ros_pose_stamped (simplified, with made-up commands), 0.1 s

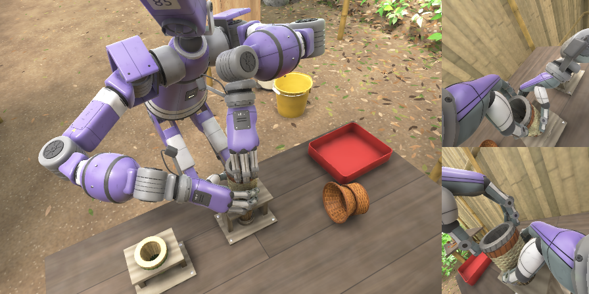R 542 -123 947, -15 87 -47, 98 17 0, 65, tips 16 7 125, 21 86 125, 4 87 125, -13 86 122. L 540 -124 1020, 0 0 -100, -86 51 0, 67, tips 15 -6 124, 21 -88 125, 4 -89 125, -13 -83 122. Base. Camera 928 -364 1537, -63 32 -71, 54 83 -10
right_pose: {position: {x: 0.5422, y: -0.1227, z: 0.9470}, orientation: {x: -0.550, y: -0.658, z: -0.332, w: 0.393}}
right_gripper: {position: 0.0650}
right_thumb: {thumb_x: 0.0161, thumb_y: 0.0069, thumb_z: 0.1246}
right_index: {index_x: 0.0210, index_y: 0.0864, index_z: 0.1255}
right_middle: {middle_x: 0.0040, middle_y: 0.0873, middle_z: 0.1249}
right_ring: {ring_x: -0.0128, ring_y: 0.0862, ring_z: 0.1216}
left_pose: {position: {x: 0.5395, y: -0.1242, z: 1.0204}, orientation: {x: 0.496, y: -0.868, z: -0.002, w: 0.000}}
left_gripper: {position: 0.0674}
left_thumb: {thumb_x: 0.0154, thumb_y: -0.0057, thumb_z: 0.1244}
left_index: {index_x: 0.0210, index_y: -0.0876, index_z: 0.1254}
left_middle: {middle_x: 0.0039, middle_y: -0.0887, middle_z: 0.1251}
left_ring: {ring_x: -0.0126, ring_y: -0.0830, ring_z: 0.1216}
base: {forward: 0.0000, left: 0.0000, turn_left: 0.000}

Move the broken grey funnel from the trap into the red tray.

right_pose: {position: {x: 0.5418, y: -0.1237, z: 0.9439}, orientation: {x: -0.551, y: -0.657, z: -0.330, w: 0.394}}
right_gripper: {position: 0.0501}
right_thumb: {thumb_x: 0.0167, thumb_y: 0.0431, thumb_z: 0.1186}
right_index: {index_x: 0.0201, index_y: 0.0657, index_z: 0.1235}
right_middle: {middle_x: 0.0042, middle_y: 0.0741, middle_z: 0.1231}
right_ring: {ring_x: -0.0124, ring_y: 0.0807, ring_z: 0.1214}
left_pose: {position: {x: 0.5396, y: -0.1243, z: 1.0344}, orientation: {x: 0.496, y: -0.869, z: -0.001, w: 0.000}}
left_gripper: {position: 0.0527}
left_thumb: {thumb_x: 0.0159, thumb_y: -0.0426, thumb_z: 0.1178}
left_index: {index_x: 0.0200, index_y: -0.0664, index_z: 0.1235}
left_middle: {middle_x: 0.0045, middle_y: -0.0752, middle_z: 0.1232}
left_ring: {ring_x: -0.0127, ring_y: -0.0796, ring_z: 0.1210}
